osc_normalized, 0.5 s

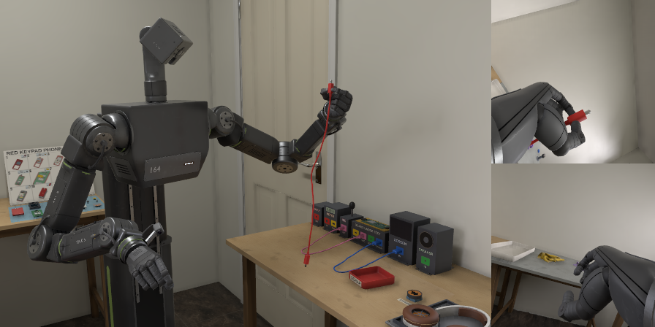R 483 -266 204, 62 24 -75, 76 -42 50, 17, tips 14 18 90, 14 60 92, 6 37 62, -8 34 55, -18 33 50. L 471 272 584, 1 -89 46, -100 -1 0, 2, tips 15 -28 90, 16 -46 91, 5 -38 52, -8 -37 46, -19 -35 43. Base. Camera 1222 -756 623, -71 68 -18, 69 72 -2

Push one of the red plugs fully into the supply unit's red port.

[0.000, 0.000, 0.000, 0.000, 0.000, 0.000, 0.57, 0.000, 0.000, 0.000, 0.000, 0.000, 0.000, 0.000, 0.000, 0.000, 0.000, 0.000, 0.000, 0.000, 0.000, 0.000, 0.000, 0.000, 0.000, 0.000, 0.000, 0.000, 1.00, 0.000, 0.000, 0.000, 0.000, 0.000, 0.000, 0.000, 0.000, 0.000, 0.000, 0.000, 0.000, 0.000, 0.000, 0.000, 0.000, 0.000, 0.000]
